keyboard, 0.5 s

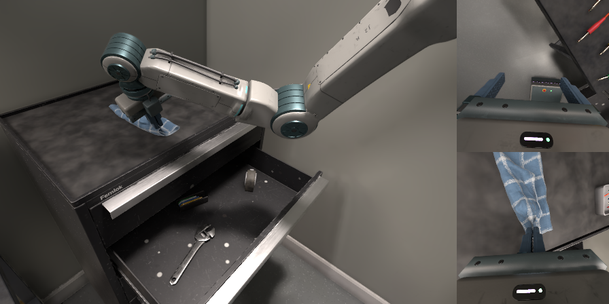R -168 367 584, 9 92 39, 72 -33 61, 2. L -280 373 -147, 0 100 0, -7 0 100, 110. Camera 715, 3 61 79, 100 -5 0

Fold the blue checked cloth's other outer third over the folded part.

R> d7 f10 w2 i3 q2 l4 x2
